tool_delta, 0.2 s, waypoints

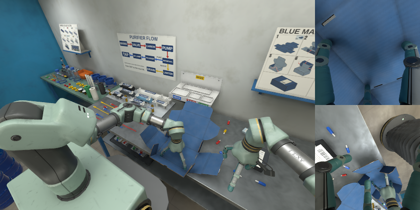R 287 594 330, -8 99 6, -99 -9 7, 129, tips 0 -50 146, 98 57 127, -46 27 147. L 58 774 514, 1 100 0, 57 -1 82, 142, tips 0 91 142, 82 -45 141, -79 -45 142. Base. Camera 784, -5 59 80, 100 8 0

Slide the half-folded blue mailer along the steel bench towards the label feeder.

R500500500500500500501t500500500i499500501m500500500 L491495508501500500500t500500500i492498504m501499501 B500500500
